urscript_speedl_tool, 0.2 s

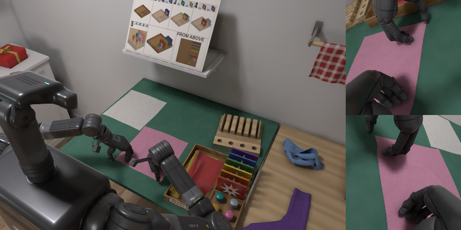R -98 936 674, 5 99 -16, -32 17 93, 44, tips 15 17 124, 21 76 126, 4 77 125, -13 77 122, -28 79 109. L -262 937 756, -15 99 -2, -97 -15 -16, 44, tips 15 -16 124, 21 -75 125, 4 -77 125, -12 -78 122, -28 -80 109. Base. Camera 956, -2 67 74, 100 3 0

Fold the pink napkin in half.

speedl(in_tool([0.035, -0.027, 0.005, 0.00, 0.00, 0.00]), a=5) # right
rq_move(139) # right
set_thumb([0.000, 0.000, 0.000]) # right
set_index([0.000, 0.000, 0.000]) # right
set_middle([0.000, 0.000, 0.000]) # right
set_ring([0.000, 0.000, 0.000]) # right
set_little([0.000, 0.000, 0.000]) # right
speedl(in_tool([0.033, 0.027, 0.005, 0.00, 0.00, 0.00]), a=5) # left
rq_move(140) # left
set_thumb([0.000, 0.000, 0.000]) # left
set_index([0.006, 0.002, 0.003]) # left
set_middle([0.000, 0.000, 0.000]) # left
set_ring([0.000, 0.000, 0.000]) # left
set_little([0.000, 0.000, 0.000]) # left
set_base([0.000, 0.000, 0.00])
